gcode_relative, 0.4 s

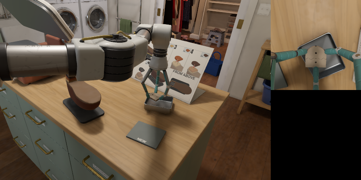R 719 -323 66, -1 1 -100, 82 -57 -1, 51, tips 0 -32 199, 27 16 199, -28 16 199. Base. Camera 44 -702 543, 69 51 -51, 61 -79 4

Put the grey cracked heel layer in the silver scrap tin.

G91 G1 X3.1 Y-6.6 Z-2.6 A0.0 B0.0 C0.0 S36.4
